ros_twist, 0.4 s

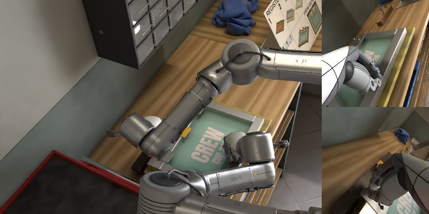R 715 -16 901, 1 0 -100, 21 -98 0, 15, tips 16 35 134, 25 65 135, 7 67 135, -11 46 60. L 435 -84 878, 1 -1 -100, -74 67 -1, 0, tips 18 -46 133, 24 -56 134, 6 -57 134, -11 -61 131. Base. Camera 222 631 1926, 38 -57 -73, -89 -45 -11

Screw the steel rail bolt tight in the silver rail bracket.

right_twist: {linear: {x: 0.001, y: 0.000, z: -0.001}, angular: {x: 0.01, y: 0.00, z: -0.83}}
right_gripper: {position: 0.000}
right_thumb: {thumb_x: 0.000, thumb_y: 0.002, thumb_z: -0.002}
right_index: {index_x: 0.000, index_y: 0.000, index_z: 0.000}
right_middle: {middle_x: 0.000, middle_y: 0.000, middle_z: 0.000}
right_ring: {ring_x: 0.000, ring_y: 0.000, ring_z: 0.000}
left_twist: {linear: {x: 0.000, y: 0.000, z: 0.000}, angular: {x: 0.00, y: 0.00, z: 0.00}}
left_gripper: {position: 0.000}
left_thumb: {thumb_x: 0.000, thumb_y: 0.010, thumb_z: 0.003}
left_index: {index_x: 0.001, index_y: -0.006, index_z: 0.002}
left_middle: {middle_x: 0.000, middle_y: -0.002, middle_z: 0.002}
left_ring: {ring_x: 0.000, ring_y: 0.000, ring_z: 0.000}
cmd_vel: {linear: {x: 0.000, y: 0.000}, angular: {z: 0.000}}
